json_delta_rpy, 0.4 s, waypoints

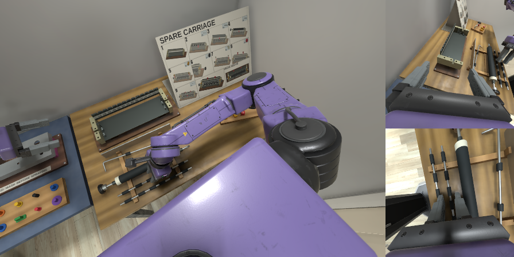R 298 2 859, 5 38 -92, 99 -14 0, 26. L 594 210 972, 5 -87 -50, -100 -6 0, 94. Base. Head -36 63. Camera 101 -37 1499, 37 -27 -89, -59 -81 0

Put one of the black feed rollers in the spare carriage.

{"right": {"position": {"x": 0.2, "y": 0.3, "z": -32.6}, "rotation": {"roll": 0.0, "pitch": 0.0, "yaw": -0.1}}}
